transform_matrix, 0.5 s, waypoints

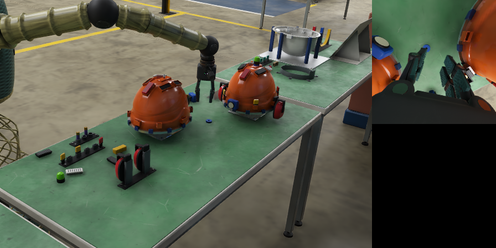R 977 -377 122, 0 0 -100, -92 40 0, 44. Base. Camera 242 -2090 875, 32 84 -43, 94 -33 5
matrix: -0.402 -0.915 -0.003 0.977 -0.915 0.402 0.000 -0.377 0.002 0.003 -1.000 0.122; gripper: 0.044
base: 0.000 0.000 0.000

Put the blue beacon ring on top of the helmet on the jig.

matrix: -0.768 -0.641 -0.002 1.003 -0.641 0.768 0.000 -0.388 0.001 0.001 -1.000 0.038
